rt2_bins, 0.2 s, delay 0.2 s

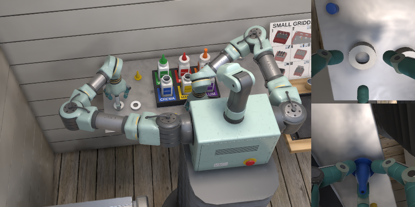R 312 53 27, 0 0 -100, -68 73 0, 26, tips 0 -20 147, 18 11 146, -18 11 147. L 404 406 57, 0 0 -100, 51 -86 0, 62, tips 0 39 146, 34 -19 147, -34 -20 147. Base. Camera -661 318 1497, 58 -5 -81, -11 -99 -2

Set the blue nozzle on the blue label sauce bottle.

0 128 128 137 128 128 127 250 128 129 128 126 126 128 128 128 128 128 128 128 128 128 128 143 128 128 128 128 128 128 128 128 128 128 128 128
